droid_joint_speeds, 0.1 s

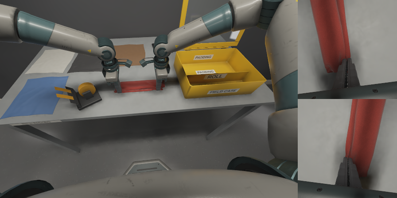R joints 108 24 -124 108 -83 60 -12, 567 -106 864, 2 0 -100, 100 -1 2, 2. L joints 108 26 -124 108 -83 60 -14, 570 121 864, 3 0 -100, -100 0 -3, 3. Torso joints 664. Base. Head -6 54. Camera 126 -7 1379, 58 -6 -81, -10 -100 0

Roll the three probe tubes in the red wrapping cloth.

[0.00, 0.00, 0.00, 0.00, 0.00, 0.00, 0.00, 0.95, 0.00, 0.00, 0.00, 0.00, 0.00, 0.00, 0.00, 0.95, 0.000, 0.000, 0.000, 0.00, 0.00, 0.00]
